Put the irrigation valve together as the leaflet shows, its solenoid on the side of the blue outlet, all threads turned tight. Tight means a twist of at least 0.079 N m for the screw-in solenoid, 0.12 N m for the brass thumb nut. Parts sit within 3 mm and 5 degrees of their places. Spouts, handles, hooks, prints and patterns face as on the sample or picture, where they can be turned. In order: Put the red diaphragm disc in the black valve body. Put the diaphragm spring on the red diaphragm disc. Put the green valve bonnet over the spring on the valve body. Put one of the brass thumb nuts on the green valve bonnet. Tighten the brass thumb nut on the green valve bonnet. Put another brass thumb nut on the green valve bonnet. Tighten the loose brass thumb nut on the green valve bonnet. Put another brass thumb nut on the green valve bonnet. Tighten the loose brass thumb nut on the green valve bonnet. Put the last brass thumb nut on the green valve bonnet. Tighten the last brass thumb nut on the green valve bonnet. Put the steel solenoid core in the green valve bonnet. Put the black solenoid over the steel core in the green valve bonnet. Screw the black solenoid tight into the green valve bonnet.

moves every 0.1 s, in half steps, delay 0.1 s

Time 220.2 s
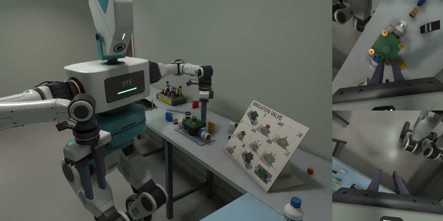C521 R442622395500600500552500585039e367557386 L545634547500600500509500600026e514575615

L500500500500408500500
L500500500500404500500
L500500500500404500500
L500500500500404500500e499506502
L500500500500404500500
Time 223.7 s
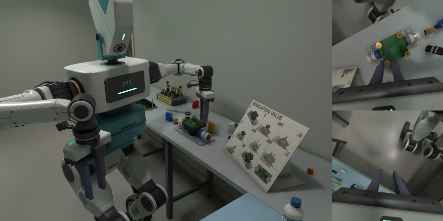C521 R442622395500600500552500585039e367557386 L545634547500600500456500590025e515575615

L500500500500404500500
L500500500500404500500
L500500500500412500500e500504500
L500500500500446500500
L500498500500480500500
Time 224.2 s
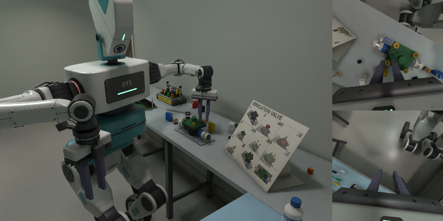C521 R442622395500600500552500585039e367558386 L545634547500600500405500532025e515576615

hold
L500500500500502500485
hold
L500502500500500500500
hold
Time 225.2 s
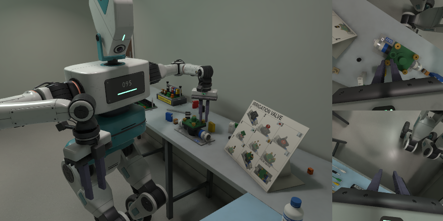C521 R442622395500600500552500585039e367558386 L545634547500600500410500544018e515575615

L500500500500592500500e501500498
L500500500500596500500
L500500500500596500500
L500500500500596500500e501502498
L500500500500596500500
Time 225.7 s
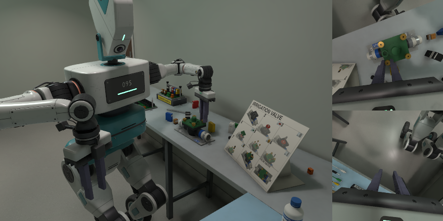C521 R442623395500600500552500585039e367558386 L545634547500600501479499598018e515575615

L500500500500590500500
L500500500500556500500
hold
hold
L500500500500500500500
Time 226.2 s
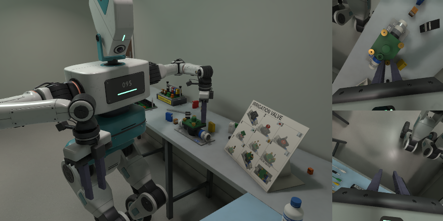C521 R442622395500600500552500585039e367558386 L545634547500600500522500597018e515574615

L500500500500500500510
L500500500500500500507
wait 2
L500500500500494500500
L500500500500460500500e501506498
L500500500500426500500
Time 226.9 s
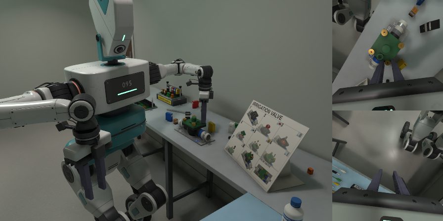C521 R442622395500600500552500585039e367558386 L545634547500600500516500599025e515575615

L500498500500412500500
L500500500500408500500e500500500
L500500500500408500500
L500500500500408500500
L500500500500408500500e499504502
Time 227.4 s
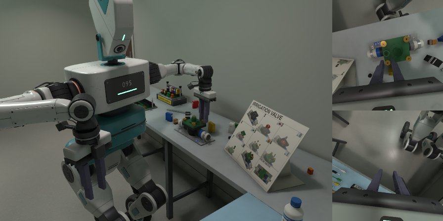C521 R442622395500600500552500585039e367557386 L545634547500600501436499577025e515574615

L500500500498416499500
L500500500500448500500
L500500500500482500500
L500500500
L500500500500500500485
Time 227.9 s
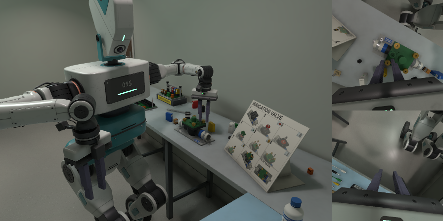C521 R442622395500600500552500585039e367558386 L545634547500600500407500537025e515575615

L500500500
hold
hold
hold
hold
L500500500500508500500
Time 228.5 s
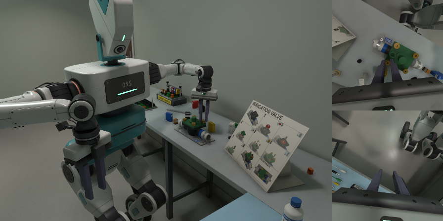C521 R442622395500600500552500585039e367558386 L545634547500600500407500537018e515575615

L500500500500540500500
L500500500500576500500e501504498
L500500500500590500500
L500500500500592500500
L500500500500594500500
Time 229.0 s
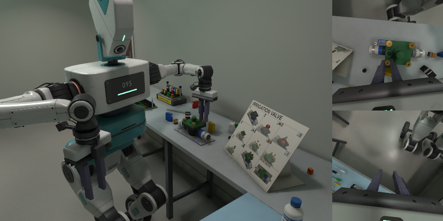C521 R442622395500600500552500585039e367558386 L545634547500600500441500581018e515575615

L500500500500588500500e498506499
L500500500500554500500
L500500500500520500500
hold
hold
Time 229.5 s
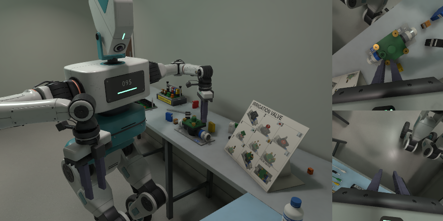C521 R442622395500600500552500585039e367557386 L545634547500600500488500599018e514575615

L500500500500532500500
L500500500500558500500
L500500500500544500500
hold
hold
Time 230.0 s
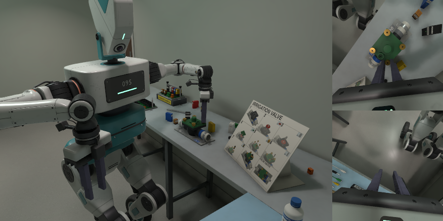C521 R442622395500600500552500585039e367557386 L545634547500600500516500599018e514575615

hold
L500500500500500500510
L500500500500500500507
hold
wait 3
L500500500500480500500
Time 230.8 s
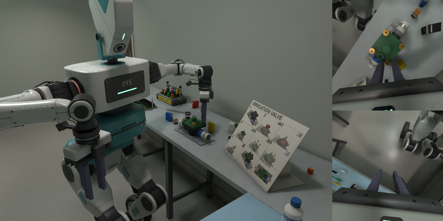C521 R442622395500600500552500585039e367557386 L545634547500600500517500599025e514575615

L500500500500444500500
L500500500500420500500e501506498
L498500499500412500500
L500500500500432500500
L499500502500468500500
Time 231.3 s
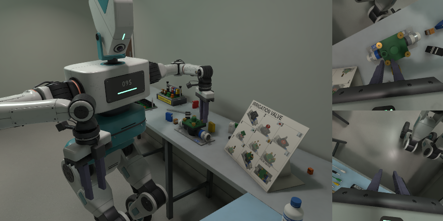C521 R442622395500600500552500585039e367557386 L545634547500600500458500591025e515575615

hold
L500500500
L500500500500502500485
hold
hold
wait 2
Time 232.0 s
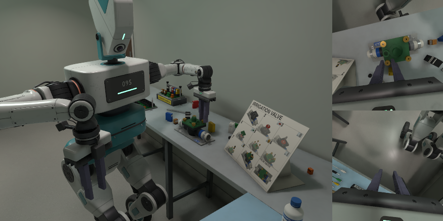C521 R442622395500600500552500585039e367557386 L545634547500600500451500587019e514575615

L500500500
L500500500502516501500
L500500500502546501500
L500500500500550500500
L500500500500526500500
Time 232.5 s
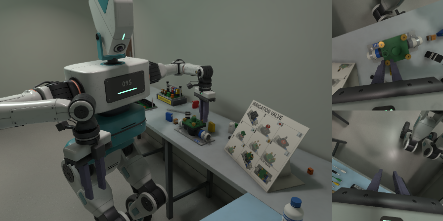C521 R442622395500600500552500585039e367557386 L545634547500600501470499595019e515574615

L500500500500508500500
hold
hold
L500500500500530500500e500508500
L500500500500556500500
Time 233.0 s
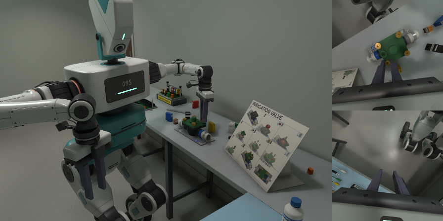C521 R442622395500600500552500585039e367557386 L545634547500600500480500598018e515575615

L500500500500542500500
hold
hold
L500500500500502500510
L500500500500502500507
hold
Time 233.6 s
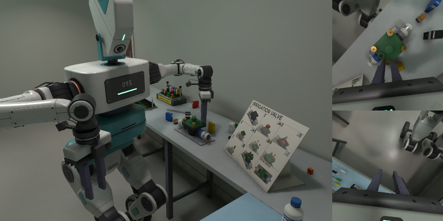C521 R442622395500600500552500585039e367557386 L545634547500600500504500600018e514575615

hold
hold
hold
L500500500500496500500
L500500500500470500500
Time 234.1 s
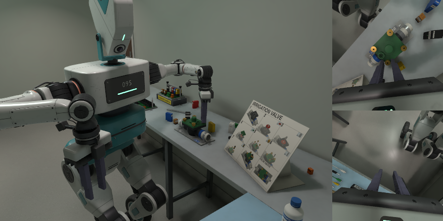C521 R442622395500600500552500585039e367557386 L545634547500600500503500600025e514575615

L500500500500442500500
L498500499500430500500e501504498
L498500499500432500500
L500500500500458500500
hold
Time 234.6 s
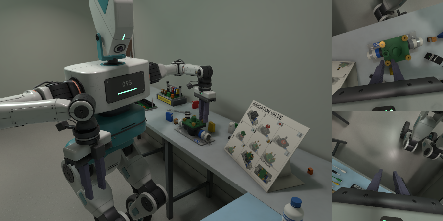C521 R442622395500600500552500585039e367557386 L545634547500600501452500588025e515575615

hold
L500500500500500500485
hold
hold
hold
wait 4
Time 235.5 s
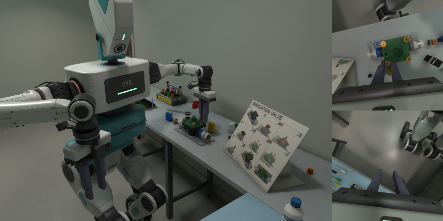C521 R442622395500600500552500585039e367557386 L545634547500600501451500587018e515575615

L500500500500506500500
L500500500500532500500
L500500500500554500500
L500500500500540500500
hold
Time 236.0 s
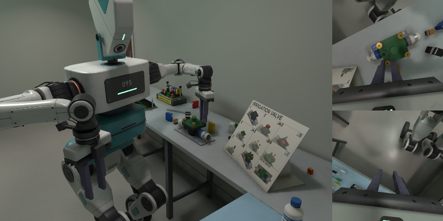C521 R442622395500600500552500585039e367557386 L545634547500600500476500597018e515575615

hold
L500500500500548500500e500504500
L500500500500586500500
L500500500500562500500
hold
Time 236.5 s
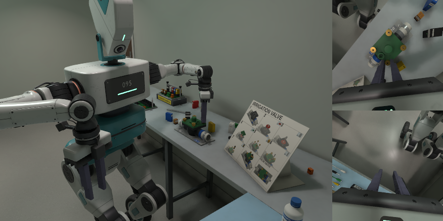C521 R442622395500600500552500585039e367558386 L545634547500600500516500599019e514575615

hold
hold
L500500500500502500510
L500500500500502500507
hold
hold
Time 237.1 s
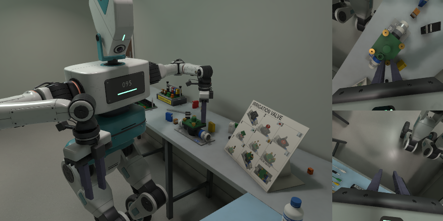C521 R442622395500600500552500585039e367558386 L545634547500600500518500598027e514575615

hold
hold
L500490500
L502474501
L517458504500500500503
L543446507
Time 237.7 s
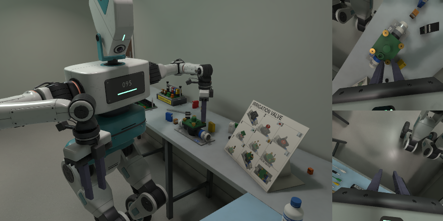C521 R442622395500600500552500585039e367558386 L545630547500600500518500598025e515574615

L569454512502496501500
L587476516502492501500
L597494516500490500500
L603500510500486500500
L604502501501484498500
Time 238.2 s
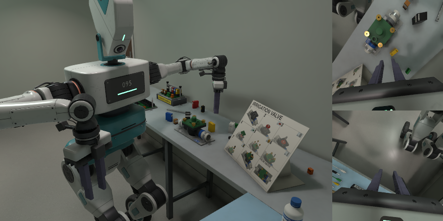C521 R442622395500600500552500585039e367558386 L567622551499600500512500599028e525570608

L605502492501484498500
L602502483499486497500
L600502472501486496500e555472438
L598502464502484497500e555468426
L594502454501484498500e556470415
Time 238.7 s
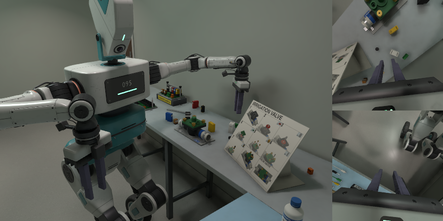C521 R442622395500600500552500585039e367557386 L596622546499600500497500600028e541562592

L589510451501484496500e551480411
L582528451501484496500
L567552460499484497500
L545578472501484498500
L523580486501486498500
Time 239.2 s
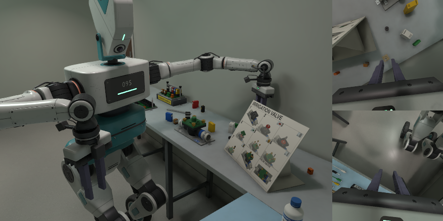C521 R442622395500600500552500585039e367557386 L617631534499600500482500598028e552562568

L509560497499488497500
L503534499499492497500
L500514500
L500504500
hold
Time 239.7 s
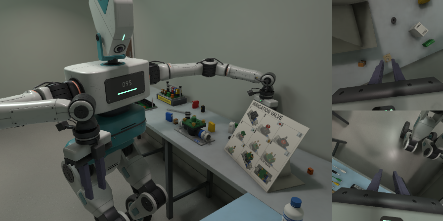C521 R442622395500600500552500585039e367557386 L619642533500600500475500597028e552566567

hold
hold
L500510500
L500522500
L502530501
